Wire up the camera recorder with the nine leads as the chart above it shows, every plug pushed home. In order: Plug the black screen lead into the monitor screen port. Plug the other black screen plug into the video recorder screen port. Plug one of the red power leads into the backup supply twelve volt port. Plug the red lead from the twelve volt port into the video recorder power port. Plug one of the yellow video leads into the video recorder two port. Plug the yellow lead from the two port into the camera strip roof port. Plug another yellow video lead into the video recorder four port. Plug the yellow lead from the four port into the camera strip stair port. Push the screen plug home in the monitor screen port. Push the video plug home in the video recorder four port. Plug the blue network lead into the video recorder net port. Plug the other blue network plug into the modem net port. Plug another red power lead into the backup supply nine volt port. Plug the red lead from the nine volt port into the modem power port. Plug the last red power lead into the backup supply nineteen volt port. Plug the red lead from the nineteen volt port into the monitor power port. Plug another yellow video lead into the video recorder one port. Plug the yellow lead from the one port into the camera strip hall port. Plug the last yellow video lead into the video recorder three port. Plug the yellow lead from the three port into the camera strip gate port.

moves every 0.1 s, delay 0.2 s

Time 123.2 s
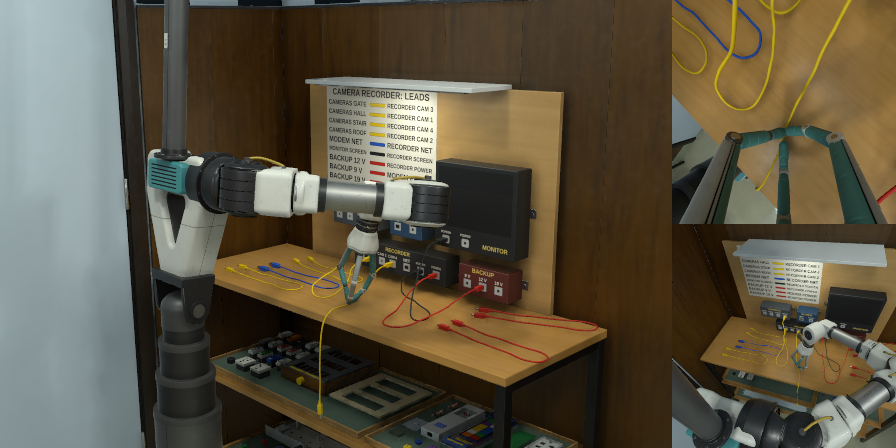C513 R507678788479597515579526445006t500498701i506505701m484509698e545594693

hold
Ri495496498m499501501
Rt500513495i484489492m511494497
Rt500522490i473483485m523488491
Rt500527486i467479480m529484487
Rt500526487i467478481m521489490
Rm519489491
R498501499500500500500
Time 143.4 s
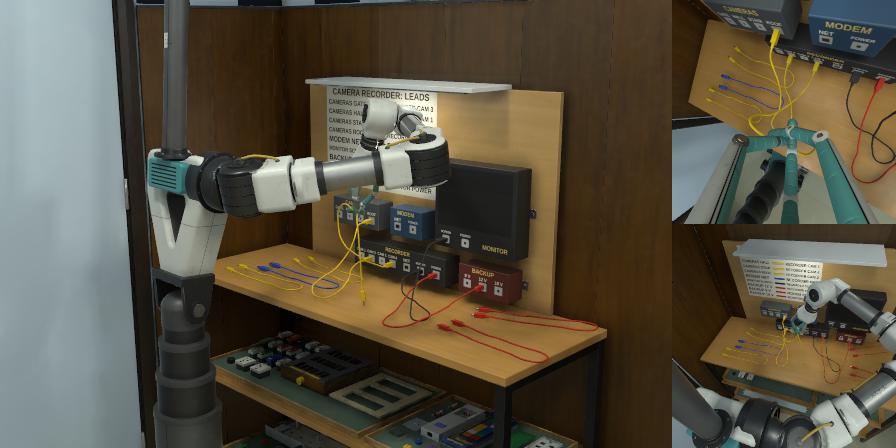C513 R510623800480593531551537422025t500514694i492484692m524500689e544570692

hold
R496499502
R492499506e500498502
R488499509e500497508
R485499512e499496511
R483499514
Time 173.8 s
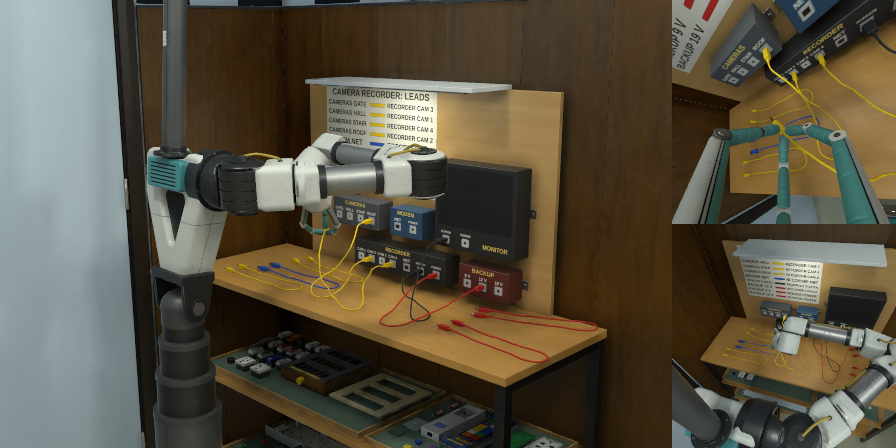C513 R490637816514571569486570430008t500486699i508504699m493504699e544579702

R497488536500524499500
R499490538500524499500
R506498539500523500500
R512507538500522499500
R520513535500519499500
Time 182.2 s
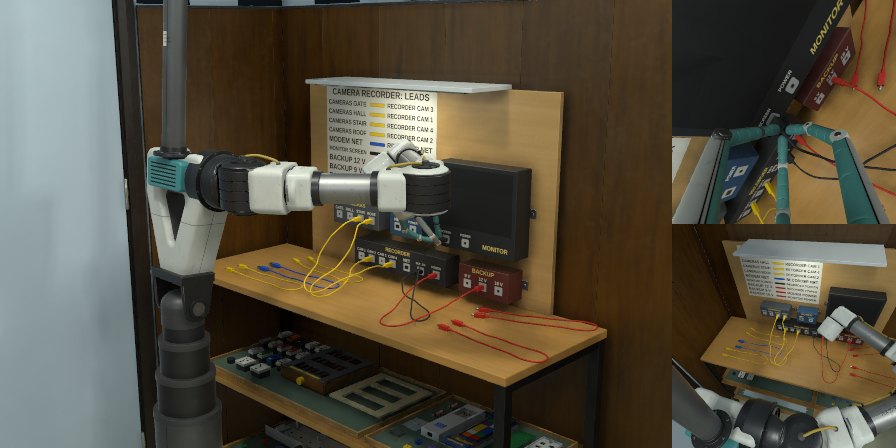C513 R564640794552571548448571452009t500486699i510504699m493502697e542582672

Ri483493493m520498492
Rm521500492
Rm521500492
hold
hold
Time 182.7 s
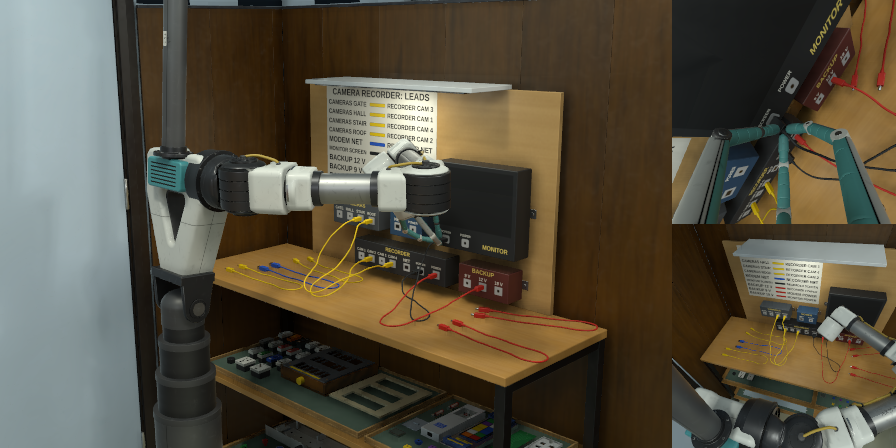C513 R564640794552571548448571452008t500486699i512504699m496503696e542582672

R501496502
R503495502
R506493504
R508492506m508490496
R509492509m509485495
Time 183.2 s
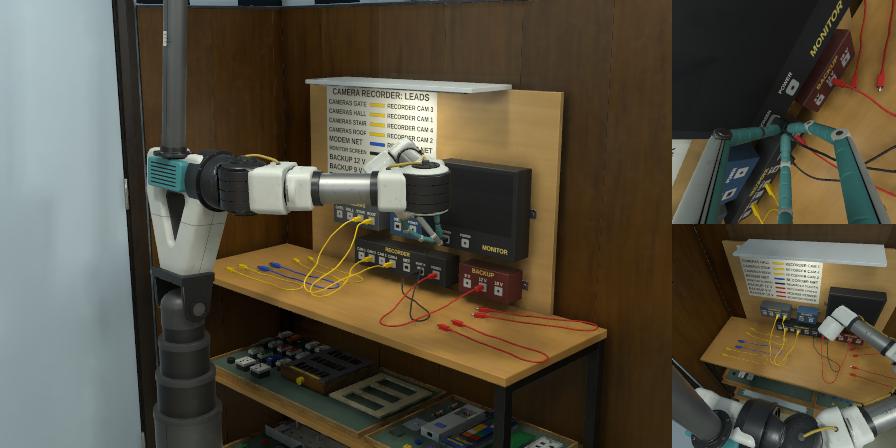C513 R565640794552571548448570452009t500487699i513505699m499506696e542581672

R510492511i480490492
R510493511m506489497
R510494510
R509495508m509487496
hold
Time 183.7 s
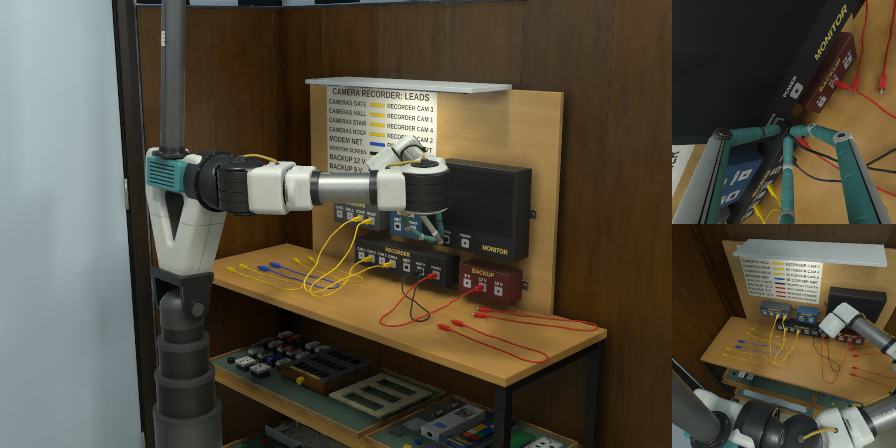C513 R566638795551572547447569451015t500487699i510512699m494512697e542581674

hold
R504498504t500502500i499493499m497493501
R501500501t500506498i494490497m502490499
R497501498t500499500i502494500m496496502
R494500495t500497501i502494500m495495502
R487494492m494495502
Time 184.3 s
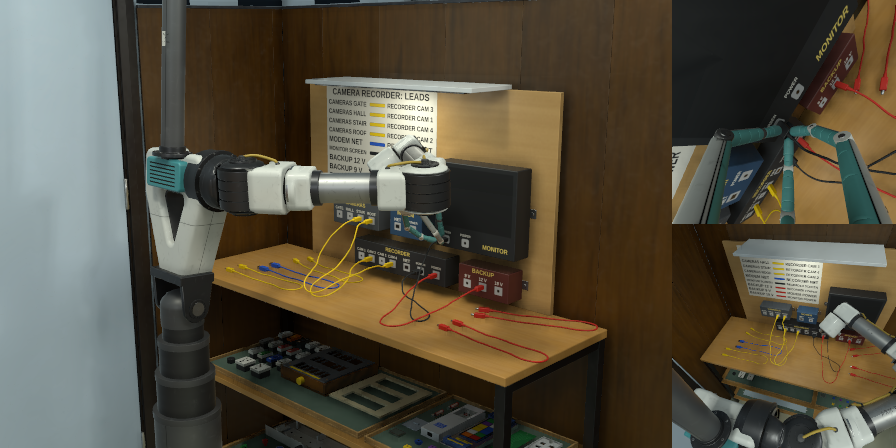C513 R566638795551572548448570451012t500491698i511510699m493511698e542581673

R478489490
R465488493m499499500e499493497
R455494502i499501500m501501500
R448506515
R446517526
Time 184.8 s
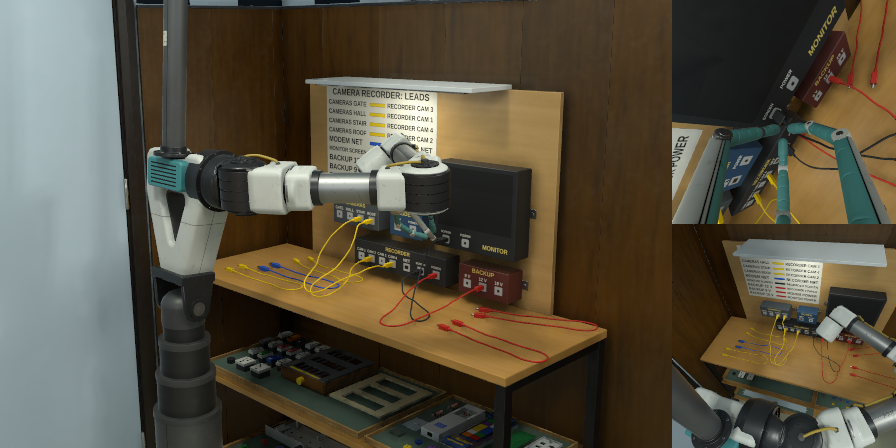C513 R556636792552570549449571452015t500486699i512506699m488506700e542580672

R449525534e507509559
R452530539e505512563
R458532542e501515564
R463535544
R472533543
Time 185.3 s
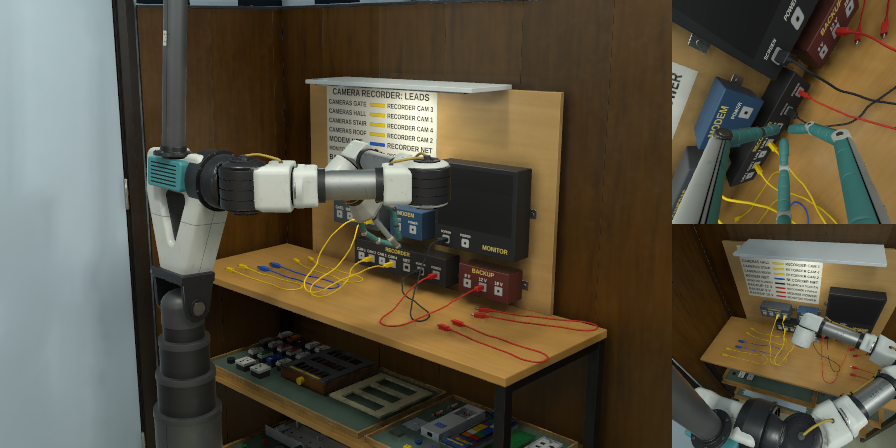C513 R534647806552571548448571452014t500486699i512506699m488507700e545584698

R480532540
R491526534
R498521527
R503513519
R504508512
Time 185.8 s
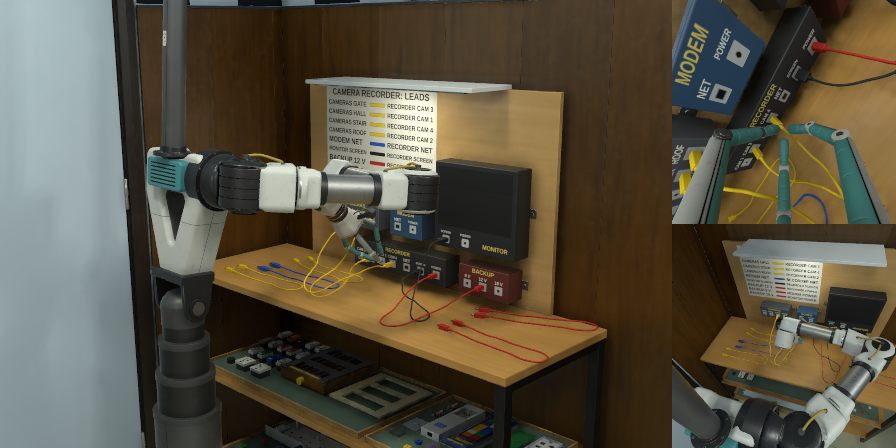C513 R527660823552571548448571452014t500486699i512506699m488507700e541592718

R503503506
hold
hold
R499499500
hold
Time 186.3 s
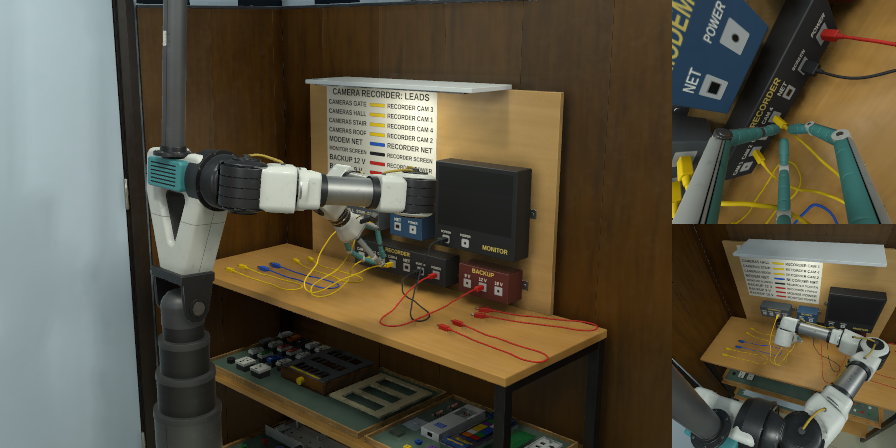C513 R528663826552571548448571452014t500486699i512506699m488507700e541594720

hold
R502503503
R506507505e500500500
R508509506
R507507506
R504504504
hold
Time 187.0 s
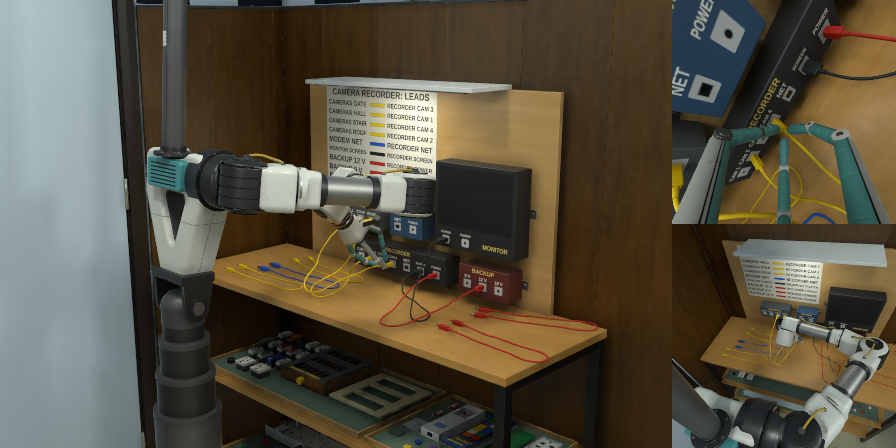C513 R531666828552571548448571452014t500486699i512506699m488507700e540594720

hold
hold
Ri496498500m504497500
Ri486492495m514492494
hold
Ri485492493m514493494
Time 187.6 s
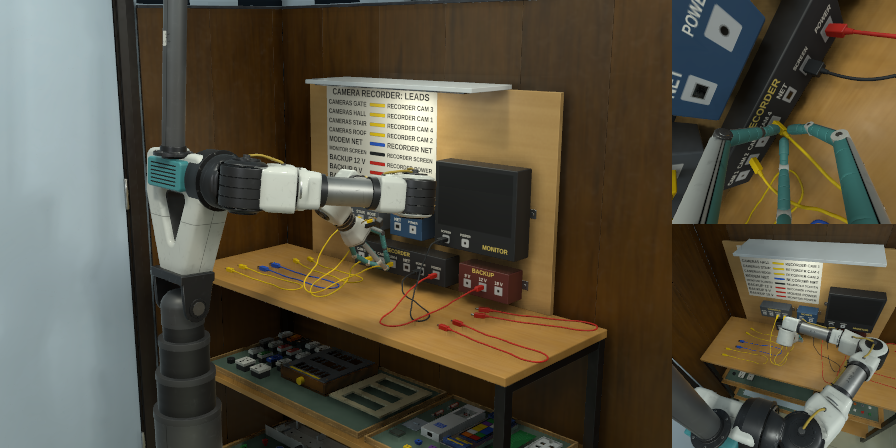C513 R532666829552571548448571452008t500486699i508504699m492504699e540595720

Ri483493493m517493493
Ri482495493m518495493
Ri481497493m519497493
Ri480498493m520498493
Ri479499492m521500492
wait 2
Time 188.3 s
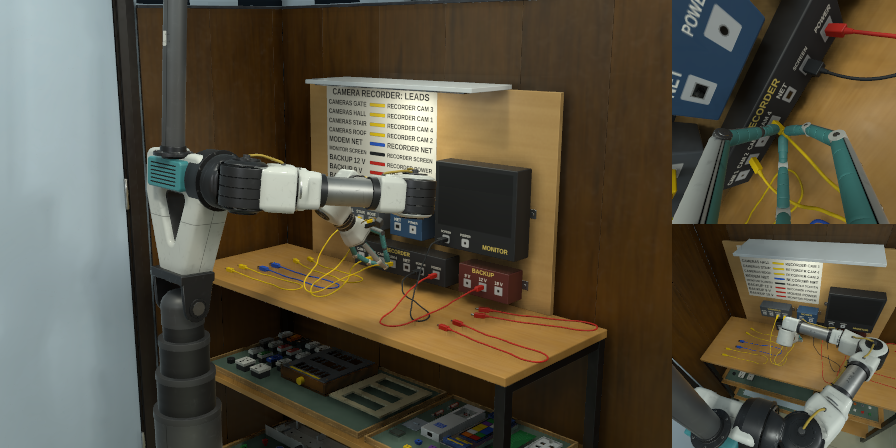C513 R531666829552571548448571452007t500486700i507503698m493503698e540595720

R499498501i484491493m516492493
R501497502
R503495504i483492493
R506493507i482494493m518494493
R509493509i482495493m518495493
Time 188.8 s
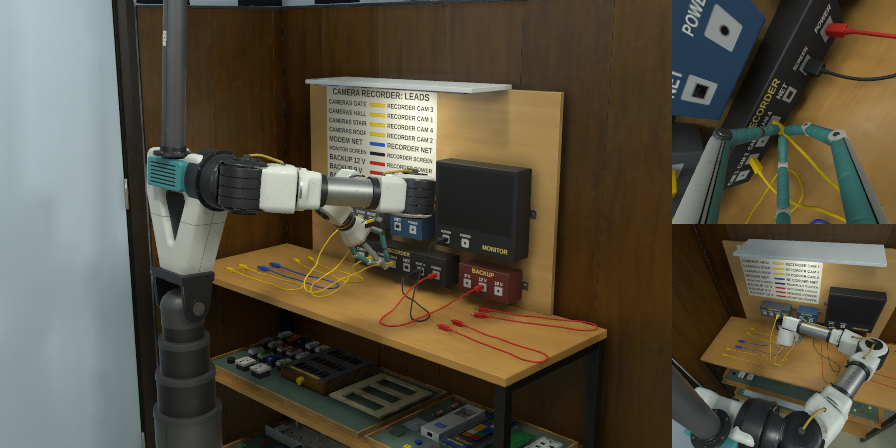C513 R532666829552571548448571452007t500486700i508503698m493502698e540595721

R510493510m518495493
R510494509
hold
hold
hold
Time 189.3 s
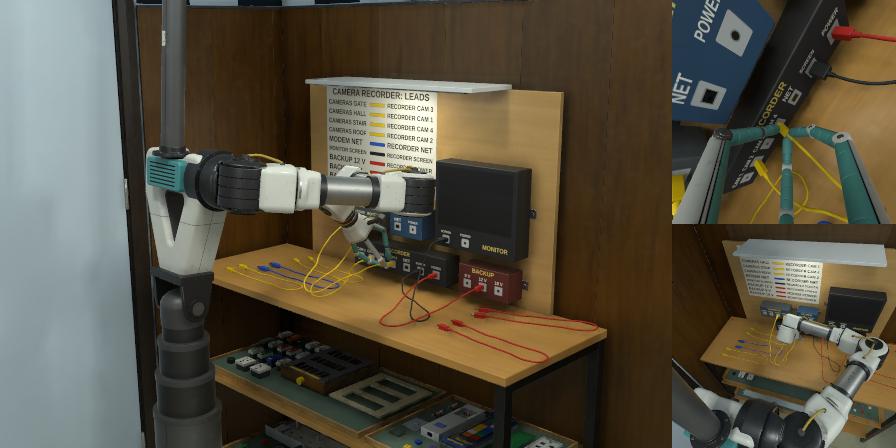C513 R533665830551572548448570451014t500486700i508511699m494511698e540594721

R503499503i503495501m495497501
R500501500i504495501m494496501
R496502497i504494501m493495501
R492501493i504492500m495495501
R486494488i500498499m499499500
R482484484500499500500i499501500m502501500
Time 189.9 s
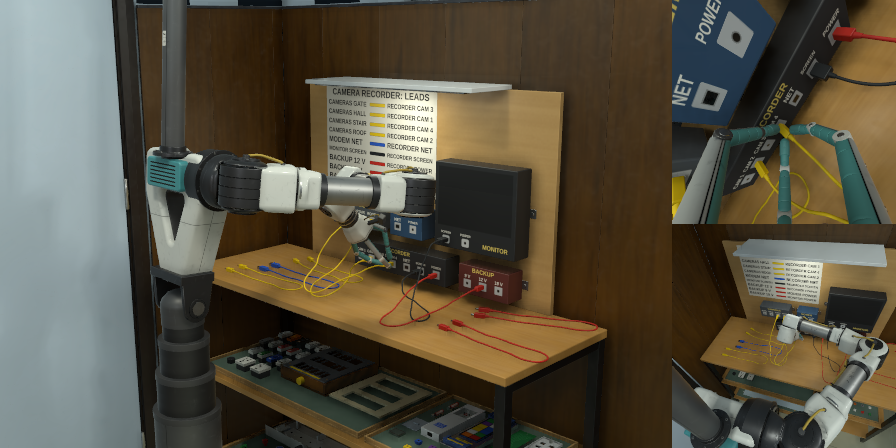C513 R533665830552571548448571452016t500486700i513506700m487506700e540595721

R479473481500496500500
R478464479500492500500i499501500e507478478
R479454478500487500500
R479447479499482500500
R477446485499479500500
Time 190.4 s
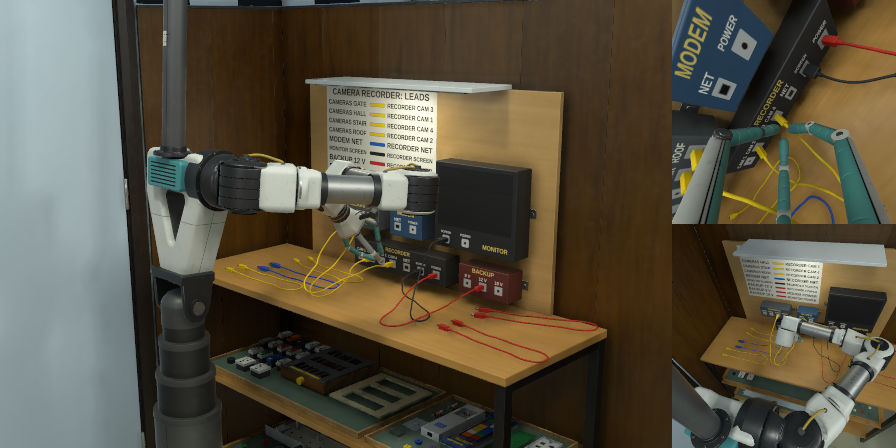C513 R526658824549570551450571450015t500486700i512507700m488507700e542591716

R474449493499478500500e504474468
R469459505500477500500e500479483
R465468516500477500500
R463478524500477500500
R463485528500477500500
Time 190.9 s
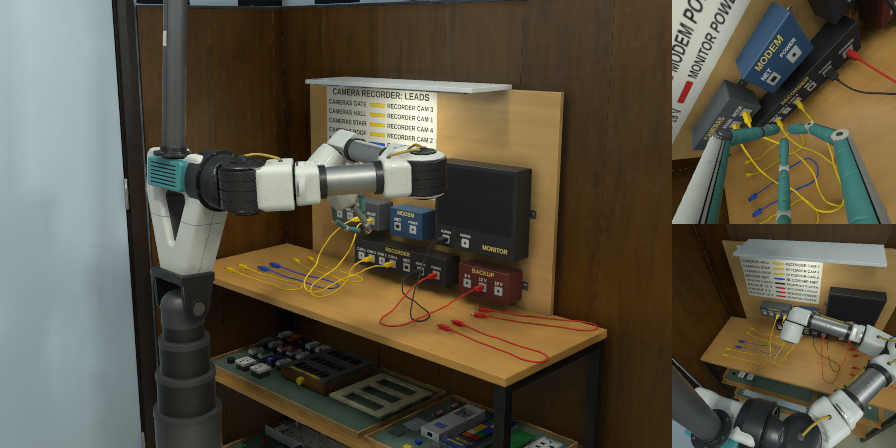C513 R513635820530571564471571436014t500486700i512507699m488507700e544577703

R464490530500477500500
R465493530500477500500e498503516
R466496531501477501500e497503517
R467498532501477501500e496507520
R467500533501477500500
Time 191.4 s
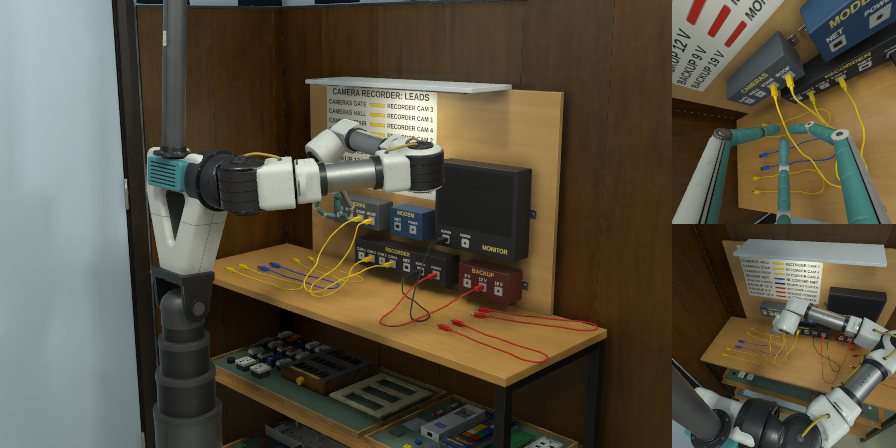C513 R496629833506571570495570429014t500486700i512507699m488507700e543576712

R467502534501476500500
R467505534501476500500
R466508534500477501500
R466513534500477500500
R467520534501477500500
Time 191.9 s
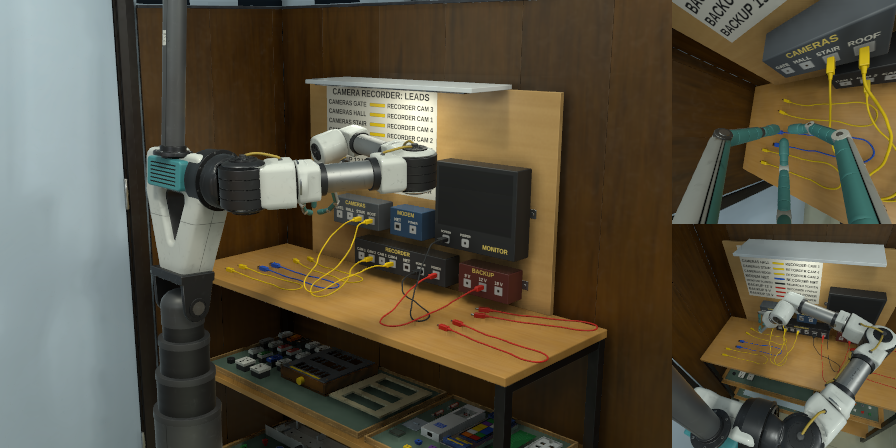C513 R480630847481571568520570432014t500486700i512507699m488507700e540582725

R471533531501477500500
R477544525501477500500
R485554517501479500500
R491558511501481500500
R494556506501487500500
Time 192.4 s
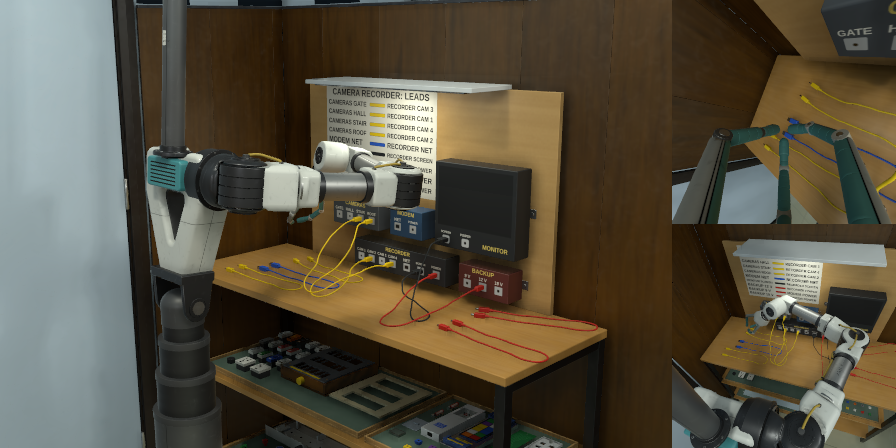C513 R466644860458571556542570442014t500486700i512507699m488507700e532599740

R494549505501493500500
R493539506
R492529506
R492519506
R495512504
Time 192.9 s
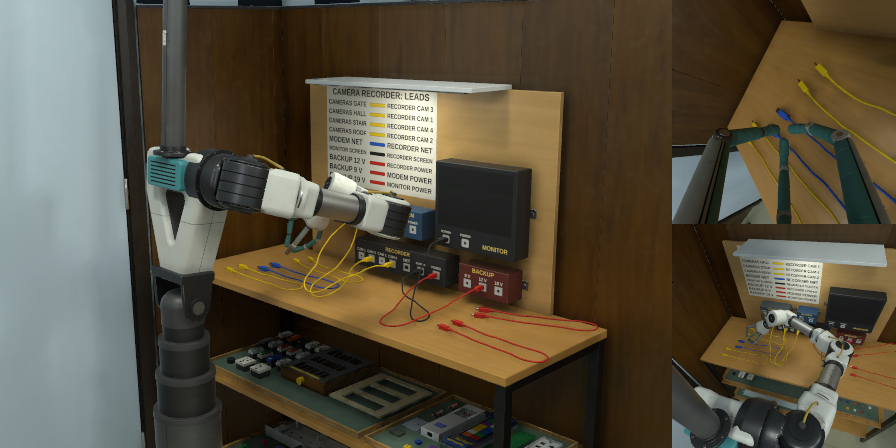C513 R463666863450571550550571450014t500486700i512507699m488507700e526614743

R497506502
hold
R498500500
hold
hold
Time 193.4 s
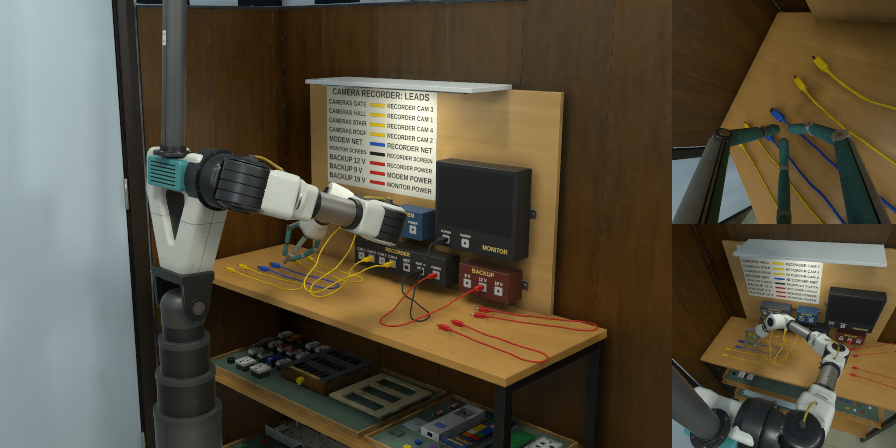C513 R461671865450571550550571450014t500486700i512507699m488507700e524616744

hold
R493503508
R487508515
R482514520500499500500
R483516519
R487516514
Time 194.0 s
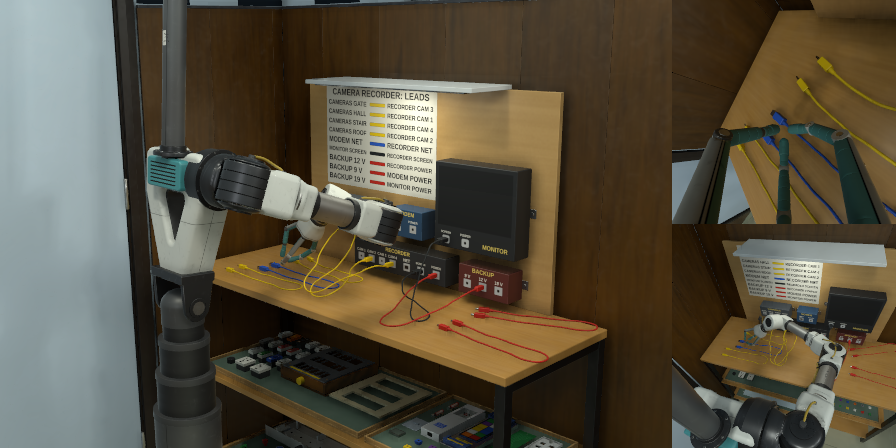C513 R459673868450571550550571450014t500486700i512507699m488507700e523616746

R491513508
R494508504
hold
hold
R499501500i501502501
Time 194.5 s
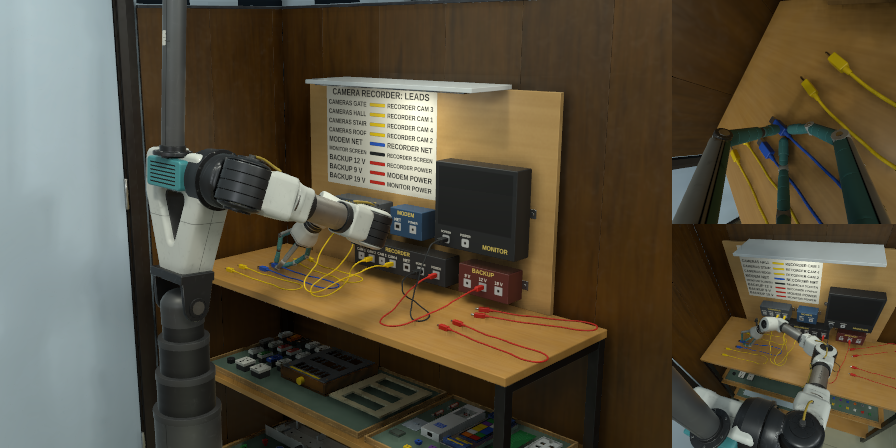C513 R454678873449571550550571451013t500486700i511505699m489505699e516620752

hold
Ri488494497m512495497
Ri488494496m513495496
Ri489495496
Ri491499497m509499497
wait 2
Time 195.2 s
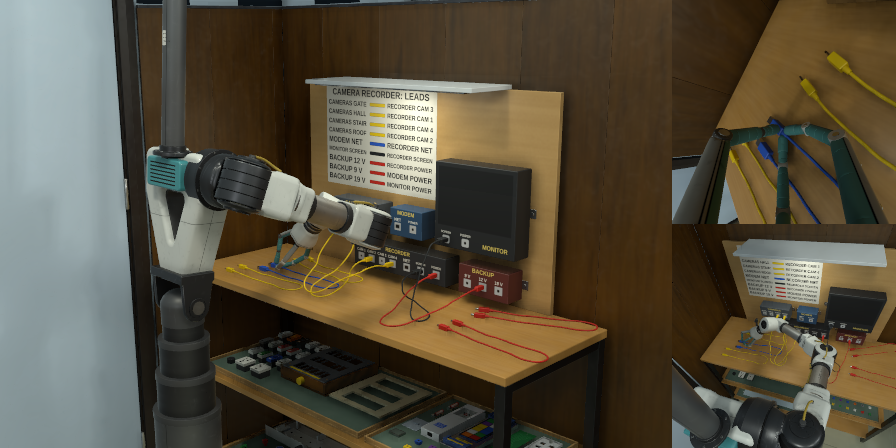C513 R454679873449571550550571450007t500486700i508502698m493502698e516620751

hold
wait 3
R499490500
R498479499
R497466498500502500500e511478501
R495457496500504500500
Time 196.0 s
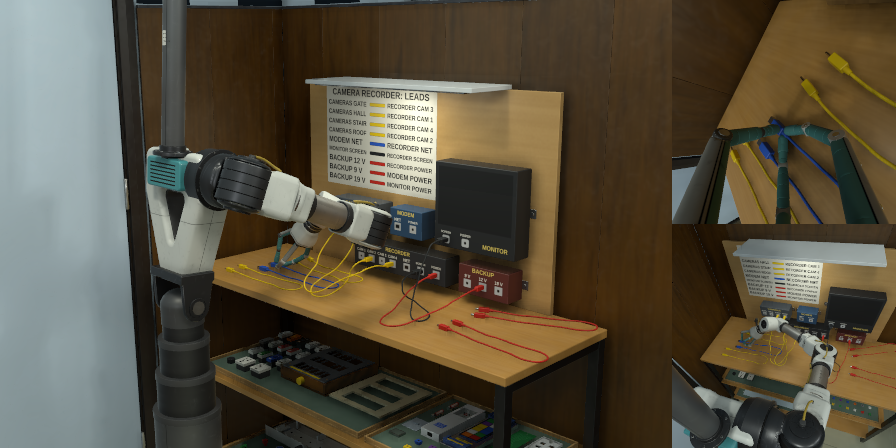C513 R454676873449571550550571451007t500486700i508502698m493502698e517619752

R491448493500509500500
R488443487500513500500
R493444476500517500500
R504450466500520500500
R517463457499522500500
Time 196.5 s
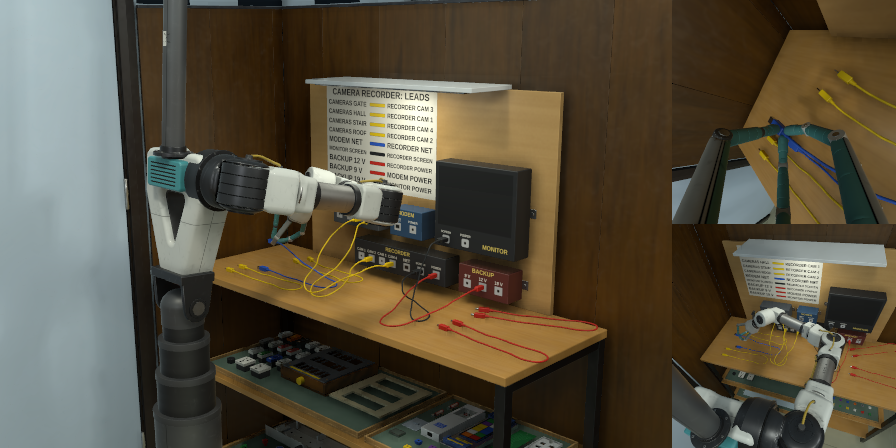C513 R452654869458570557543571444007t500486700i508502698m493502698e526601749

R526474453499523501500
R531484452499523501500
R533489454499523500500
R533493456499523500500
R532495458499523500500
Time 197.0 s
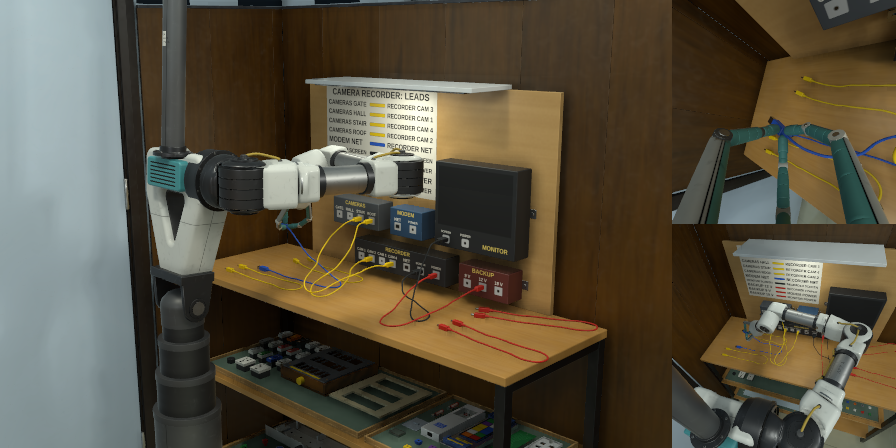C513 R465642849479570568520571433007t500486700i508502698m493502698e537584732

R532497459499523500500
R532497460499523500500e508494470
R532498461499523500500e506495473
R533499461499524499500e507496473
R534501461499524499500e506499474
